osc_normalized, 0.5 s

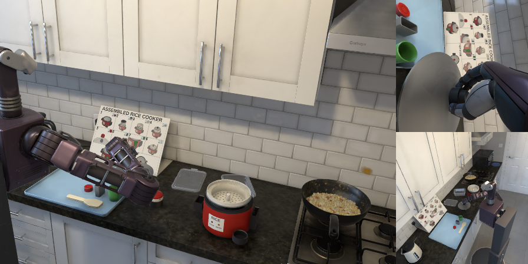R 474 -116 209, 47 -25 -85, 59 81 8, 26, tips 13 19 104, 20 58 105, 5 58 105, -9 36 47, -18 35 43. Base. Camera -551 -1122 991, 76 51 -40, 57 -82 5

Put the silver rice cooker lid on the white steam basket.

[0.256, -0.687, 0.093, 0.003, -0.009, -0.377, 0.72, 0.000, 0.000, 0.000, 0.000, 0.000, 0.000, 0.000, 0.000, 0.000, 0.000, 0.000, 0.000, 0.000, 0.000, 0.000, 0.000, 0.000, 0.000]
